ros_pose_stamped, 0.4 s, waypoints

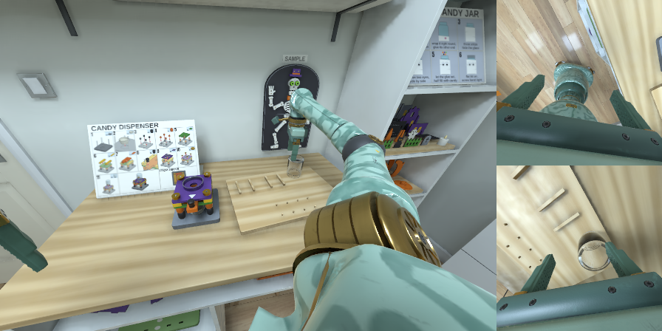R 304 -722 149, 1 2 -100, 45 -89 -1, 84. L 412 18 285, 0 0 -100, 0 -100 0, 110. Base. Head -60 32. Camera 143 -78 479, 43 -73 -53, -86 -51 0
right_pose: {position: {x: 0.3042, y: -0.7225, z: 0.1495}, orientation: {x: -0.973, y: -0.229, z: -0.006, w: 0.007}}
right_gripper: {position: 0.0841}
left_pose: {position: {x: 0.4118, y: 0.0177, z: 0.2851}, orientation: {x: -1.000, y: 0.000, z: 0.000, w: 0.000}}
left_gripper: {position: 0.1100}
base: {forward: 0.0000, left: 0.0000, turn_left: 0.000}
head: {pan: -1.039, tilt: 0.555}

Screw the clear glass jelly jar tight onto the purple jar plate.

right_pose: {position: {x: 0.2879, y: -0.7550, z: 0.1478}, orientation: {x: -0.961, y: -0.275, z: -0.004, w: -0.001}}
left_pose: {position: {x: 0.4119, y: 0.0178, z: 0.2850}, orientation: {x: -1.000, y: 0.000, z: 0.000, w: 0.000}}
base: {forward: 0.0001, left: 0.0001, turn_left: 0.000}
